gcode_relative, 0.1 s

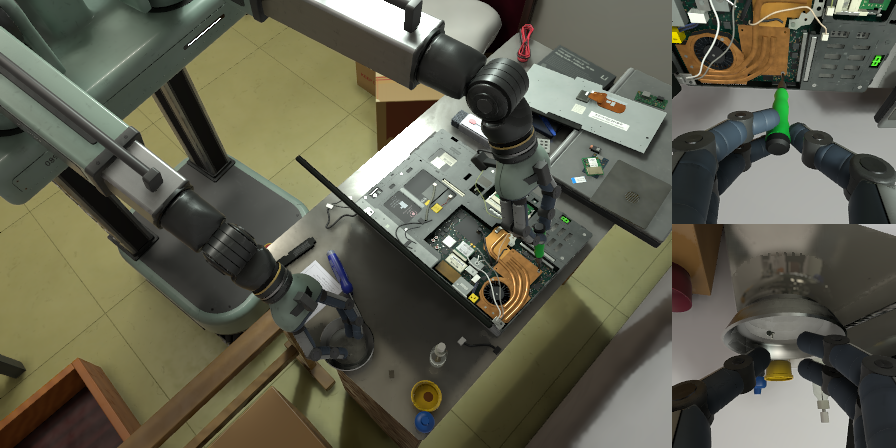R 681 -124 37, 70 10 -71, -15 99 -1, 20, tips 0 -19 146, 12 18 147, -12 18 147. L 834 176 134, 51 -5 -86, 15 99 3, 6, tips 0 11 145, 12 -11 146, -12 -14 146. Camera 864 -259 828, -36 32 -87, 78 62 -10

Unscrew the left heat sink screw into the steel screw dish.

T2 G91 G1 X-0.5 Y-1.0 Z0.1 A-3.1 B0.6 C11.5 S0.0
